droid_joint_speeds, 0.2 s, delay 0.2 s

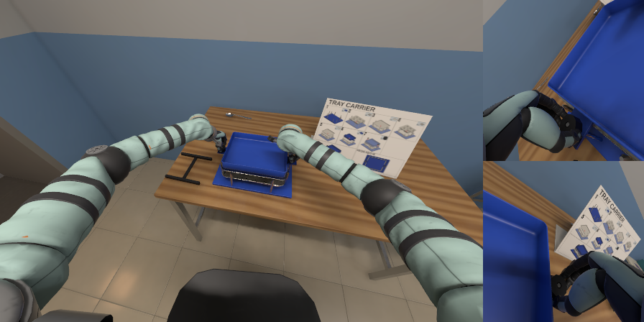R joints 61 28 -53 70 61 -113 129, 606 -186 126, -1 -1 -100, 68 -74 0, 18, tips 8 25 104, 16 58 105, 3 52 104. L joints 70 36 -69 61 78 -52 36, 651 142 129, -1 0 -100, -93 36 1, 21, tips 19 -25 104, 16 -61 105, 2 -57 104. Torso joints 301. Base. Head 4 44. Camera 110 7 648, 67 5 -74, 7 -100 0

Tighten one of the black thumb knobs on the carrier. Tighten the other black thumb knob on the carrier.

[0.00, 0.00, 0.00, 0.00, 0.00, 0.00, 0.00, 0.96, -0.005, -0.001, 0.000, 0.000, 0.000, 0.000, 0.000, 0.000, 0.000, -0.01, 0.00, 0.02, -0.02, 0.05, -0.02, -0.11, 0.93, -0.012, -0.003, -0.001, 0.000, 0.000, 0.000, 0.002, -0.007, 0.003, 0.000, 0.000, 0.000, 0.00, 0.00, 0.00]
